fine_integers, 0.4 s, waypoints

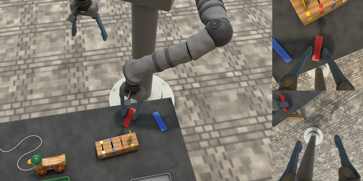R 399 -115 1060, 0 0 -100, 17 -99 0, 124. L 575 136 817, 24 0 -97, -1 -100 0, 38. Camera 1112 370 1844, -53 -20 -82, -36 93 0
39930,-11484,106049,-31300,-2690,-5,12400,57517,13643,81739,31174,-214,3792,3779

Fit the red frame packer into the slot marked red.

39962,-11488,106034,-31300,-2689,0,12400,57569,13663,81291,31186,-217,3792,2343
